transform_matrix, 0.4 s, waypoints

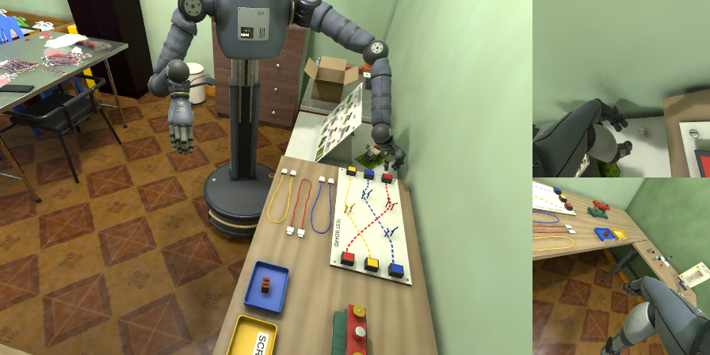R 497 -269 261, 0 0 -100, 100 0 0, 96, tips 15 -12 123, 21 106 124, 4 106 125, -13 107 122, -28 104 102. L 501 564 70, -5 6 -100, 12 -99 -7, 24, tips 15 -28 125, 24 -66 126, 7 -66 125, -10 -40 66, -21 -39 60. Base. Camera 1345 -195 845, -72 18 -67, 18 98 7
right matrix: -0.001 1.000 0.000 0.497 1.000 0.001 0.000 -0.269 0.000 0.000 -1.000 0.261; gripper: 0.096; thumb: 0.015 -0.012 0.123; index: 0.021 0.106 0.124; middle: 0.004 0.106 0.125; ring: -0.013 0.107 0.122; little: -0.028 0.104 0.102
left matrix: 0.992 0.116 -0.050 0.501 0.119 -0.991 0.060 0.564 -0.042 -0.066 -0.997 0.070; gripper: 0.024; thumb: 0.015 -0.028 0.125; index: 0.024 -0.066 0.126; middle: 0.007 -0.066 0.125; ring: -0.010 -0.040 0.066; little: -0.021 -0.039 0.060
base: 0.000 0.000 0.000

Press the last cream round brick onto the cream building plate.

right matrix: 0.000 1.000 0.000 0.497 1.000 0.000 0.000 -0.269 0.000 0.000 -1.000 0.261
left matrix: 0.926 -0.374 -0.049 0.513 -0.369 -0.925 0.089 0.571 -0.078 -0.065 -0.995 0.066; gripper: 0.023; little: -0.021 -0.039 0.059
